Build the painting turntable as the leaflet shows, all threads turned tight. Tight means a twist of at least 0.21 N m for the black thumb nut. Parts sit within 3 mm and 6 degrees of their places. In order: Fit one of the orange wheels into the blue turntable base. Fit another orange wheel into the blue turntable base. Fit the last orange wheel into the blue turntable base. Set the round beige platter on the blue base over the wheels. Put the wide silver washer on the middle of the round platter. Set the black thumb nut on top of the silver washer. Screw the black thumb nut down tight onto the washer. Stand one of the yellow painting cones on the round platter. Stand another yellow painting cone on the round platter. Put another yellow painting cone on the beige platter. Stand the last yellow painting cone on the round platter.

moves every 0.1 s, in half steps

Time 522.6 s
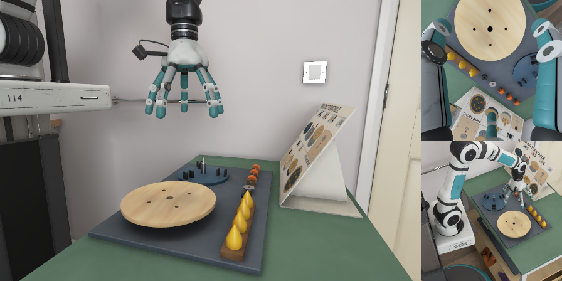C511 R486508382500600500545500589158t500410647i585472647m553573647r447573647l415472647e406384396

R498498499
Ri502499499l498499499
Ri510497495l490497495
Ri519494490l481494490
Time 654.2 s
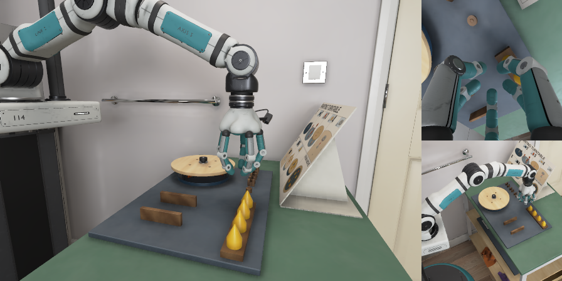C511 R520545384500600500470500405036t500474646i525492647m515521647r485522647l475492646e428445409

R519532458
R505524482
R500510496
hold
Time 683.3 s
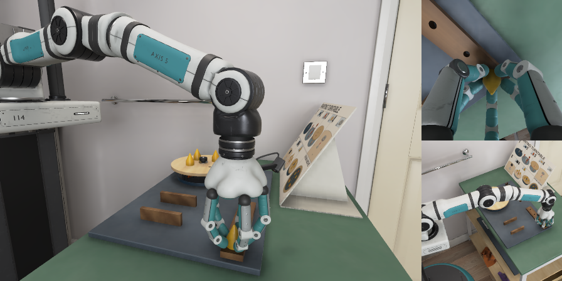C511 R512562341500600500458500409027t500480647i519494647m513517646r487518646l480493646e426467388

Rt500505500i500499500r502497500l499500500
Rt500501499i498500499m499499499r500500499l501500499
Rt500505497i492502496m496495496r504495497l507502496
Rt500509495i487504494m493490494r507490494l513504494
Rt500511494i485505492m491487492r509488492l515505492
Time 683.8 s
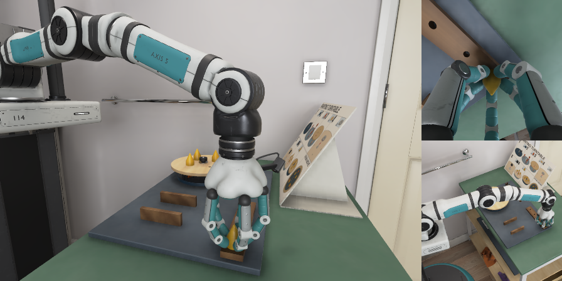C511 R512562341500600500458500409023t500482646i517494646m512516646r488517646l481494646e426467388

hold
R497486501
R497472501r508489493l514504493
R496454507
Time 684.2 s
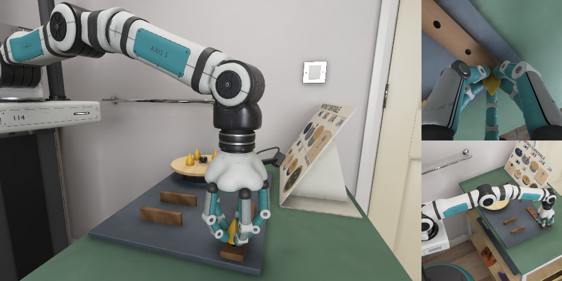C511 R512558342500600500458500409023t500482646i517494646m512516646r488517646l481494646e426465388

R493442517500498500500
R489434547500496500500
R484436581500494500500
R483450606500490500500
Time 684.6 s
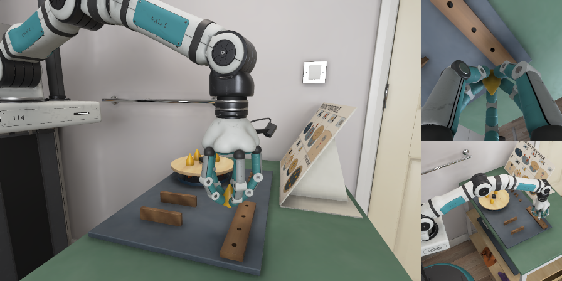C511 R510545354501600500462500408023t500482646i517494646m512516646r488517646l481494646e424448393

R481466618502490501500
R478482623502490501500
R478490623500488500500
R477496625500488500500
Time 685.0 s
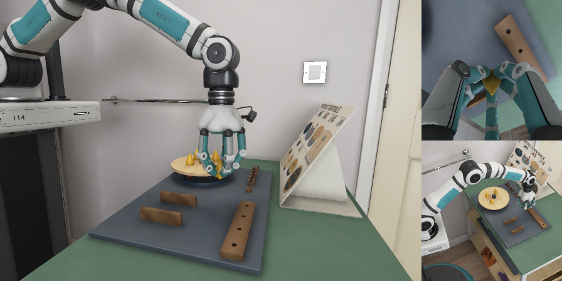C511 R506542381501600499470500405023t500482646i517494646m512516646r488517646l481494646e420432406

R479498626502490501500
R480498624502490501500
R479498622502488501500
R479500617500490500500
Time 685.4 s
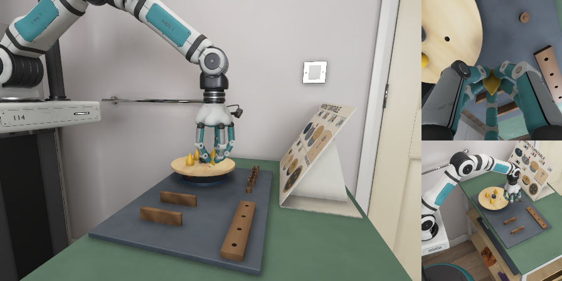C511 R502542408500600500477500403023t500482646i517494646m512516646r488517646l481494646e418424419

R479504613500490500500
R483506594502492501500
R487510571502494501500
R491514541
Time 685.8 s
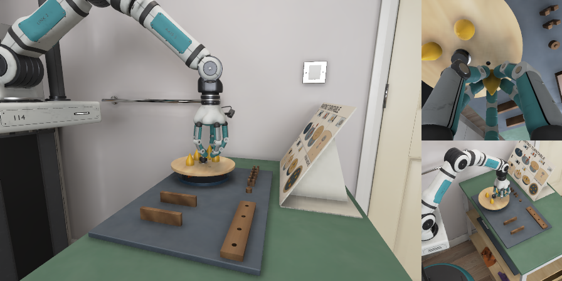C511 R500544427500600499483499402023t500482646i517494646m512516646r488517646l481494646e417422428

R496520516
R497514501
hold
hold
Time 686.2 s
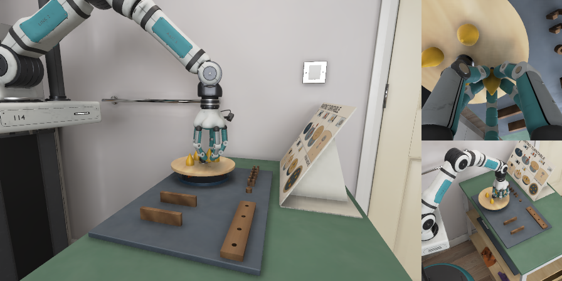C511 R500547428500600500483500402023t500482646i517494646m512516646r488517646l481494646e418423429

R498508499
R500518500
R500520500
R500514500
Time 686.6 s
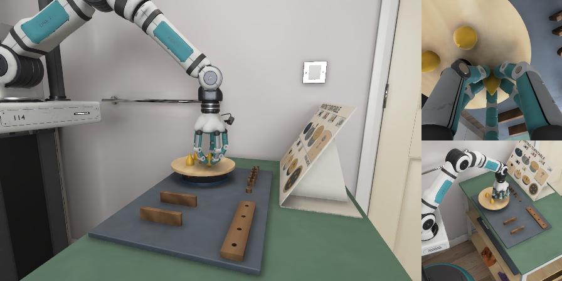C511 R500551428500600500483500402023t500482646i517494646m512516646r488517646l481494646e419425429

hold
R497500498
hold
hold
hold
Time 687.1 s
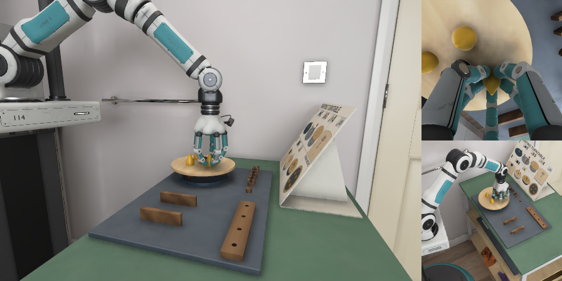C511 R500551428500600500483500402023t500482646i517494646m512516646r488517646l481494646e420425429

R498502499t500508496i489504494m494491494r506491495l511502495
R498506499t500503498i496502498m498497498r502497498l504501498
Rt500499500i501500500m500501500r500501500l499500500
hold
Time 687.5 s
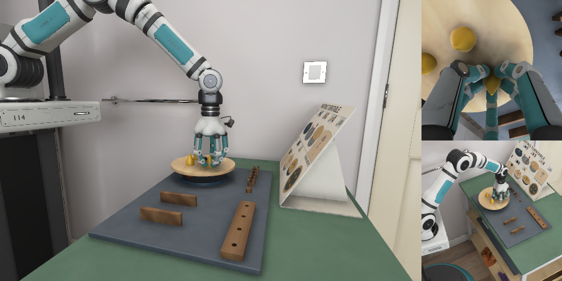C511 R500552428500600500483500402026t500480646i519494647m512517646r487518646l480494646e420426429

Rt500499500m501500500r500501500
Ri501500500m501500500l499500500
Rt500497500i503499500m502502500r498502500l497499500
R497496501t500496500i505498500m503504500r497503500l496498500
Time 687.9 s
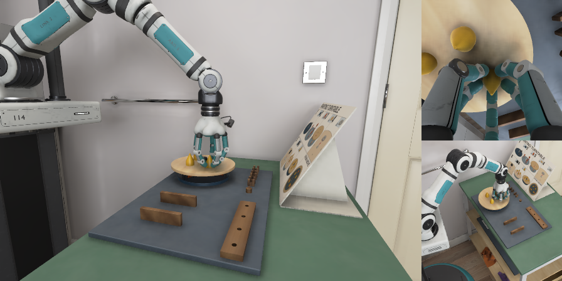C511 R500552428500600500483500402029t500478646i521494646m514518646r486519646l478493646e420426429

R497484501t500496500m502503500l497499500
R498468499t500497500
R498446499r500500501
R495430497t500499500
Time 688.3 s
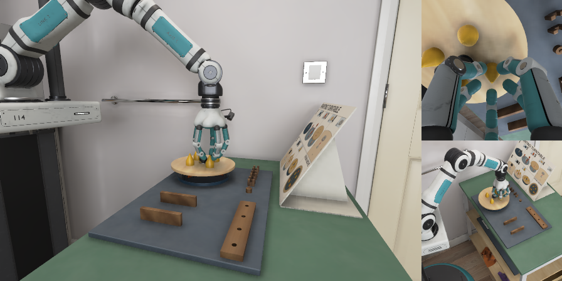C511 R500544428500600500483500402036t500475646i524492647m515521646r484521647l476492646e418423429

R489416491
R480414482
R465432468
R453458457
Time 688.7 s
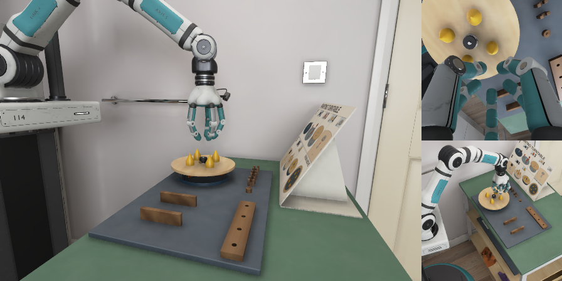C511 R495529423500600500483500402035t500474646i524492647m515521646r485521647l476492646e409414427

R456480461
R468492472
R483498486
hold
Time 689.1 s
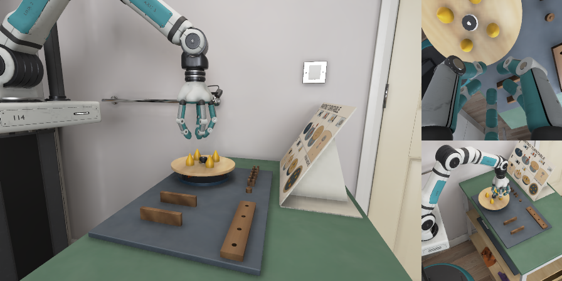C511 R489528418500600500483500402035t500474646i524492647m515521646r485521647l476492646e404409425

hold
hold
hold
hold
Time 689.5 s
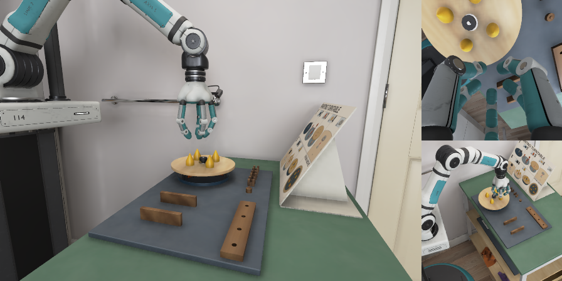C511 R489528418500600500483500402035t500474646i524492647m515521646r485521647l476492646e404409425

hold
hold
hold
hold
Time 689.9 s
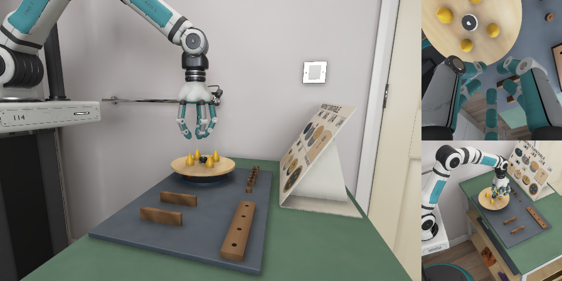C511 R489528418500600500483500402035t500474646i524492647m515521646r485521647l476492646e404409425

done
